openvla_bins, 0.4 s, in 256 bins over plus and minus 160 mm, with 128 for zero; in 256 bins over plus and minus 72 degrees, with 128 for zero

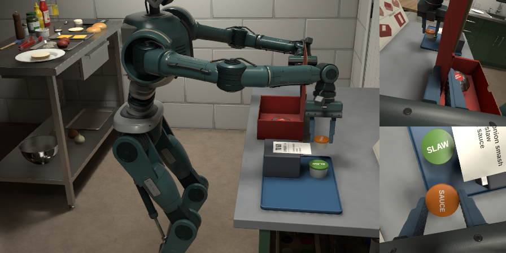R 420 39 1513, -1 98 20, -98 -5 20, 47. L 428 -189 1808, -19 63 -76, -98 -4 21, 8. Base. Camera 757, -4 -91 -41

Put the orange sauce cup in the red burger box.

125 115 93 126 90 111 103 128 128 128 128 128 128 13 128 128 128
